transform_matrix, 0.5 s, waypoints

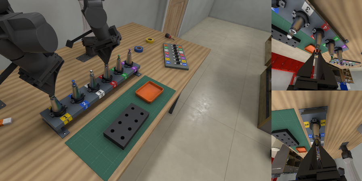R 327 -128 150, -1 43 -90, -100 -4 0, 10. L 345 113 151, 38 20 -90, -46 89 0, 12. Camera 686 -269 472, -32 65 -69, 85 52 9
right matrix: 0.034 -0.999 -0.014 0.327 -0.903 -0.037 0.428 -0.128 -0.428 -0.002 -0.904 0.150; gripper: 0.010
left matrix: -0.800 -0.465 0.379 0.345 -0.418 0.886 0.202 0.113 -0.429 0.003 -0.903 0.151; gripper: 0.012

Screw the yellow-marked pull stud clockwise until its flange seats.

right matrix: -0.427 -0.881 0.203 0.326 -0.797 0.473 0.376 -0.128 -0.427 -0.002 -0.904 0.150; gripper: 0.000
left matrix: -0.903 0.044 0.428 0.344 0.042 0.999 -0.015 0.114 -0.429 0.005 -0.903 0.151; gripper: 0.000
